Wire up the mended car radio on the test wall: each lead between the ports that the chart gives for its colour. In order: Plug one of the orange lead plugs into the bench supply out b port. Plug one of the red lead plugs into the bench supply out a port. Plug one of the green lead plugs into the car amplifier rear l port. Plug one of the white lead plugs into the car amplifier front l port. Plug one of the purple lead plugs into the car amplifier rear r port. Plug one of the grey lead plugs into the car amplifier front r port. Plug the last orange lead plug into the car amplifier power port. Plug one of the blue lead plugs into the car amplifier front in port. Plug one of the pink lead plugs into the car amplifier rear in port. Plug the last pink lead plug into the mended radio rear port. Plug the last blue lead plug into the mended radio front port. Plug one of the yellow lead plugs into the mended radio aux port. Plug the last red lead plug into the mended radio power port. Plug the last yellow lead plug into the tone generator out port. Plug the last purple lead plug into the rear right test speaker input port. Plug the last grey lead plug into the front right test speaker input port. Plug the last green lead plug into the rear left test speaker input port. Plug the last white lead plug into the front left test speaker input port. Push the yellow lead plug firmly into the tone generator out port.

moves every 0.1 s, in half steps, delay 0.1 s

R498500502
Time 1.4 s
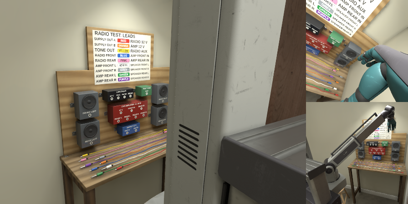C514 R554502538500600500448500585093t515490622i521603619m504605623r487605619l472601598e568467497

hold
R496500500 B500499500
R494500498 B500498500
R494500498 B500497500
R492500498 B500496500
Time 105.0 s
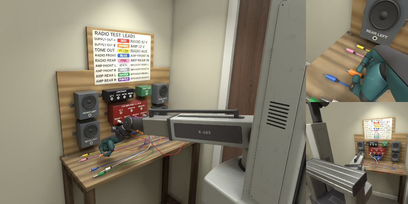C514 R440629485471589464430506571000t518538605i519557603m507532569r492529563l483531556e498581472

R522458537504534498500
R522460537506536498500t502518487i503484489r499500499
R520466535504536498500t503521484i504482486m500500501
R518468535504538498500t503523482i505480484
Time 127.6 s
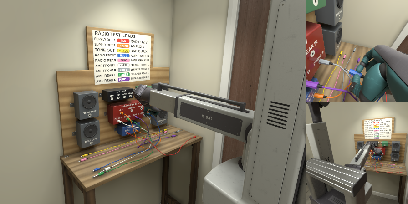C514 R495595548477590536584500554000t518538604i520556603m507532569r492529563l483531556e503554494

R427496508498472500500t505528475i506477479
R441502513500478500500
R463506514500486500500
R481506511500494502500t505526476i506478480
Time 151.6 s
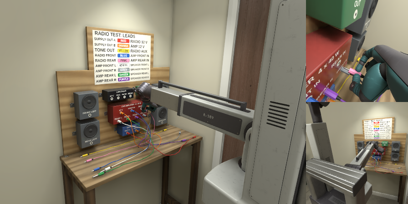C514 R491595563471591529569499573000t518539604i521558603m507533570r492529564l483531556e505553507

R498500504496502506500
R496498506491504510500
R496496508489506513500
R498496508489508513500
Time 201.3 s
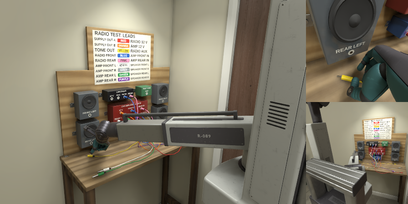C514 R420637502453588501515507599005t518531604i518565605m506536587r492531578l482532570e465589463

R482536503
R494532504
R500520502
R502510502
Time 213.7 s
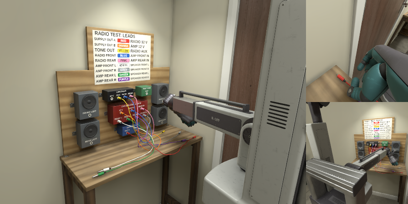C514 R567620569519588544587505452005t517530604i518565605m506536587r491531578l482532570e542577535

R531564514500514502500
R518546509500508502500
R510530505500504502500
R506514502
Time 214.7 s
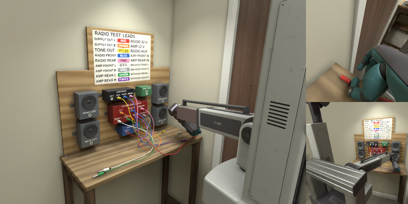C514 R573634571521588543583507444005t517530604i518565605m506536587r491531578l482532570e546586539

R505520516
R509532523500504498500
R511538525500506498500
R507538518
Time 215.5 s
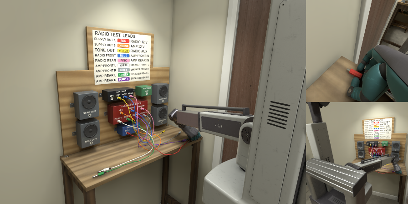C514 R576644576524588542580506441005t517530604i519563603m506536587r491531578l482532570e547596546

Rt500502500i499500502
Rt500505500i500497501
hold
Rt500504500i500497501
Ri500497501
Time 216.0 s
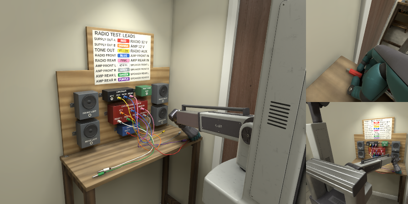C514 R575645576524588542581507441000t518534604i519560603m506536587r491531578l482532570e547596546

Rt499503500i500497500
Rt500503498i501496499r500500499
Rt501515490i503487491m500499496r500499496l501499498
Rt503525482i505479482m500498496l501499496
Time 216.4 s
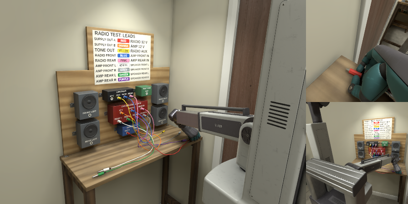C514 R575645576523588542580507441000t518535603i519558603m506536586r491531578l482532570e547596546

Rt504528479i506476479m500498496r500499496l502499496
Rm500498496r500499496l502500496
R500500502m500498496r500499496l501500496
R502496502t504528478m500499496r500499496l501499496
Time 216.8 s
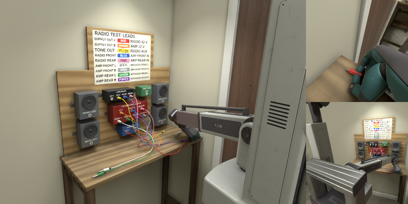C514 R575645577523588542580507441000t519537604i519556602m506534581r491530574l483531564e547596546

R502488502t504527477m500499496r500499496l501499496
R500480500t503524480i505479482m500499496r500499496l501500496
R502470498500498500500t502520484i504482486m500499496r500499496l500500496
R504464496500496500500t501516488i503485490m500499496r500499496l500500496
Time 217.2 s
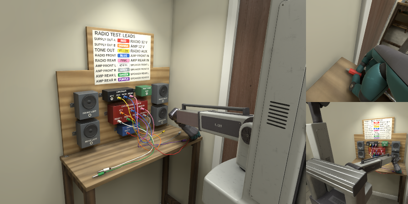C514 R575642577523588542580507441000t518538604i519556602m507533577r492529570l484530560e547594546

R504466496500496500500t501513491i502488492m500499496r500500496
R502474496500496500500m500500496r500500496l500501499
R502486500
hold
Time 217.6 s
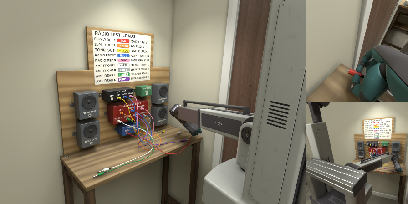C514 R576635576522588543582507444000t518538604i520557603m507532572r492528565l484531556e548588544

R500500502
Rr500501498l500500501
R500500500
hold
hold
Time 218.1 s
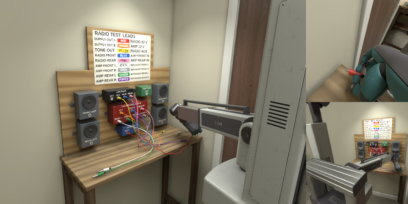C514 R576634576522588543582507444000t518538604i521557603m507532570r492529564l483531556e548587543

R500502500
hold
hold
hold
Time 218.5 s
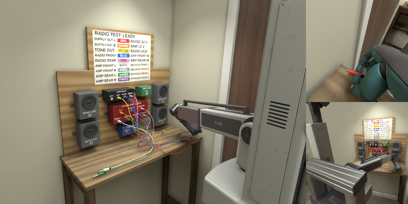C514 R576635576522588543582507444000t518538604i521557603m507532570r492529564l483531556e548587543

R492490496500498500500
R485478489500496500500
R473464481500492500500
R461452472498488498500
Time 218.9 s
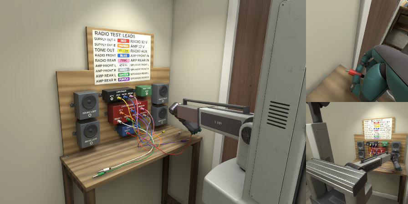C514 R573630573520588544584507447000t518538604i521557603m507532570r492529564l483531556e546583540

R448440463498486498500
R440434457498484498500t504515490i502486491
R434434454498480498500
R432438452498478496500t504518487i503484488
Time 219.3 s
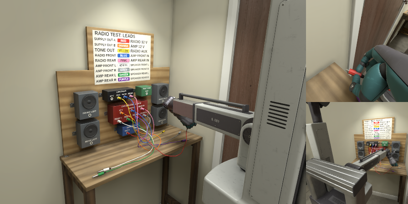C514 R559616563516588545591505458000t519537604i519556603m507532570r492529564l483531556e536571527

R430440454498478496500t503521484i505482486
R428440454498476498500t503523482i505481484
R428442454498474498500t503526479i506479481m500501500
R428444454498474496500t503528476i506477478
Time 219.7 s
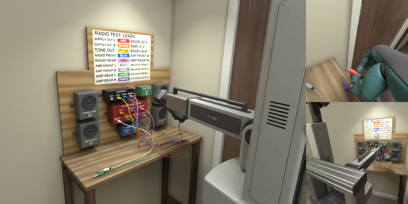C514 R543602553510588546597502476000t519537604i519556603m507532570r492529564l483531556e524560512

R426446456498472496500
R426446456498472496500t504529474i507476477
R424446456498472498500
R424448458498472498500
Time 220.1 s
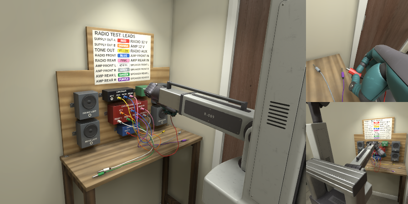C514 R526590542503589546600499497000t519538605i519556603m507533570r492529564l483531556e513551498

R422448460498470496500
R420450462496470496500
R418452461496472496500
R416452463498472498500
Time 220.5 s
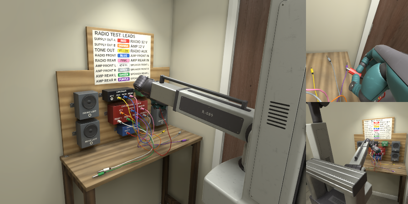C514 R508578532496590544598495519000t519538605i519556603m507533570r492529564l483531556e502541485

R416456465498472498500
R414458467498472498500
R409462471498472498500
R407466475498474498500
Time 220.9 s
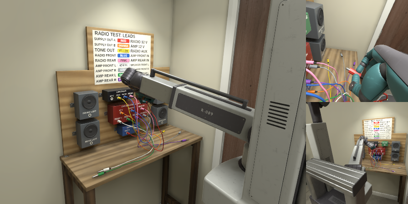C514 R487569524489590541592493540000t519538605i519556603m507533570r492529564l483531556e489533476

R407474483498476498500
R402482491498478498500
R402494501498480498500
R407506513498482498500
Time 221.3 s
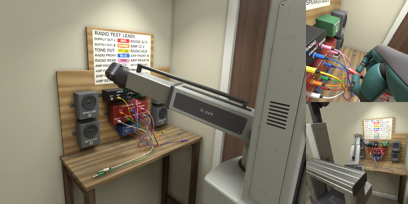C514 R468565521485591538584492553000t519538605i519556603m507533570r492529564l483531556e478529472

R421518522498484500500
R436524527500486500500
R459520524500490500500
R477516519
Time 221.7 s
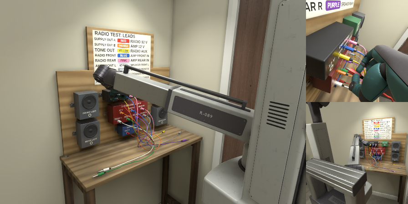C514 R451568525482592536578491562000t519538605i519556603m507533570r492529564l483531556e463532475

R491508512500498502500
R498502504
hold
hold
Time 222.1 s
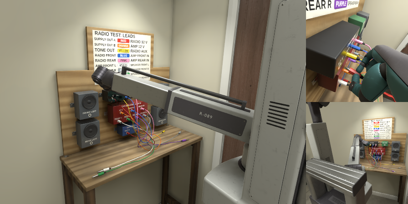C514 R449570527481592536577491563000t519538605i519556603m507533570r492529564l483531556e461533477

hold
hold
R504500504
hold
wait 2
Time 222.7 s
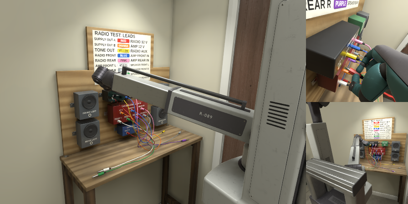C514 R449570527481592536577491563000t519538605i519556603m507533570r492529564l483531556e461533477

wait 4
R500498504498496498500
R498496508496494496500
R495496510492490494500
R493496510490488493500
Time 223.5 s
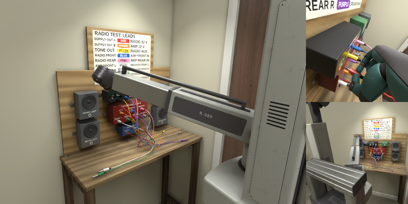C514 R449570528482593533575491566000t519538605i519556603m507533570r492529564l483531556e461533478

R493496512494490494500
R493496512t503526478i506478480m500500499r500500498
R495498510498498500500t502522483i505480484m500499498r500499497l500500499
R498500508t501518487i504484488
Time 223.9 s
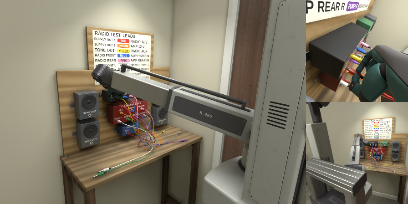C514 R447569530484595528570491571000t519538605i519556603m507532569r492528563l483531555e460531481

Rt501515489i503486490r500500498
Rl501500501
Rm500500501r500501500
hold
